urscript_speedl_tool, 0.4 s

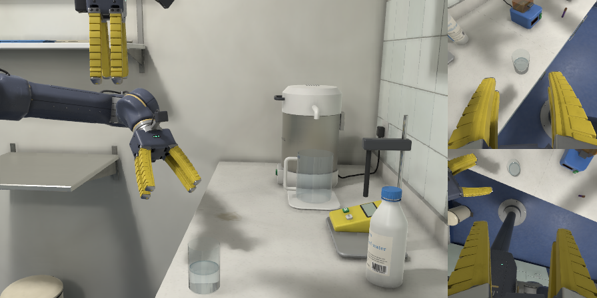R -184 46 719, 0 100 0, 15 0 -99, 110. L -112 293 903, 41 66 -63, -81 -6 -59, 90. Camera 468, 0 22 98, 100 0 0

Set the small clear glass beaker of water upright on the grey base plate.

speedl(in_tool([0.000, 0.000, 0.000, 0.00, 0.00, 0.00]), a=5) # right
rq_move(0) # right
speedl(in_tool([-0.016, -0.025, 0.148, -0.13, 0.19, 0.25]), a=5) # left
rq_move(47) # left
